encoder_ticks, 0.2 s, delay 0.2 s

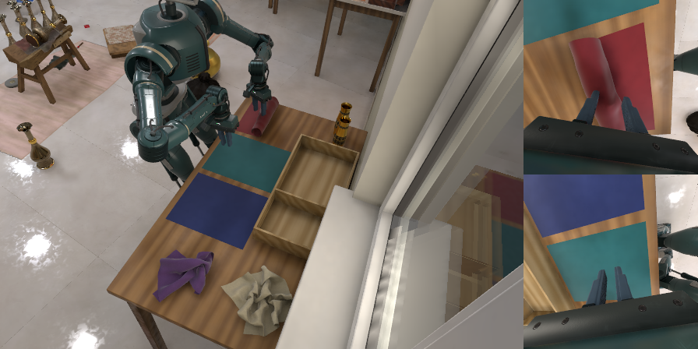R joints 78 63 -87 142 71 -89 -7, 319 -210 120, 17 -2 -98, -98 8 -17, 16. L joints 52 32 -69 122 55 -102 139, 358 87 60, 11 -2 -99, -86 50 -11, 41. Torso joints 368. Base. Camera 694 -1137 1102, -15 63 -76, 95 31 6
2935,2765,1058,3661,2852,1040,1972,16,2637,2410,1258,3436,2676,883,3630,41,368,0,0,2048

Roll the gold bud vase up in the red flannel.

2936,2764,1058,3660,2853,1039,1972,16,2625,2416,1253,3461,2670,875,3649,41,368,0,0,2048
